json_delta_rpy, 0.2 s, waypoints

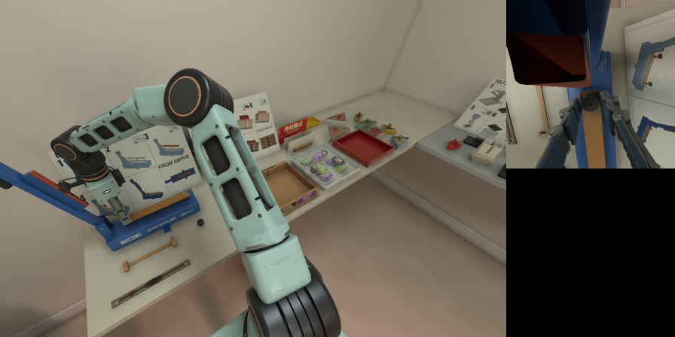R 549 236 107, 1 3 -100, 98 18 1, 33. Base. Camera -10 90 672, 62 -39 -68, -54 -84 0

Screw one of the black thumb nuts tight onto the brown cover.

{"arm": {"rotation": {"roll": -1.1, "pitch": -1.5, "yaw": 56.1}}, "base": {"forward": -0.1, "left": -0.2, "turn_left": 0.0}}
